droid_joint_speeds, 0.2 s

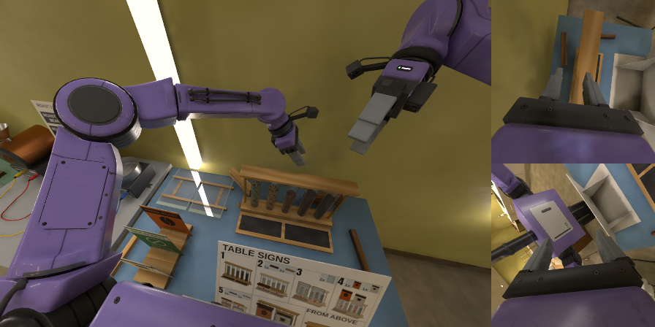R joints 140 34 58 78 113 148 -65, 401 -141 1283, -60 37 -71, 55 -45 -70, 82. L joints 127 12 55 82 -9 -54 141, 541 -82 1095, 5 -59 -81, -100 1 -7, 40. Torso joints 759. Base. Camera 128 16 1475, 67 14 -73, 20 -98 0

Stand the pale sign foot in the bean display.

[0.20, 0.28, -0.03, 0.45, 0.46, -1.01, 1.20, 0.13, -0.16, 0.09, -0.03, -0.38, 0.14, -0.89, -0.47, 0.33, 0.000, 0.000, 0.000, 0.00]
